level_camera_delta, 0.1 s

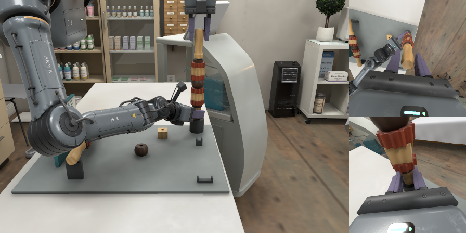R 80 396 1057, 67 31 68, 71 0 -70, 29. L 80 129 1056, 0 100 0, 100 0 4, 39. Camera 476, 0 36 93, 100 0 0

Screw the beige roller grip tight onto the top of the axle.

R500500500500500500471 L500500501500447500500
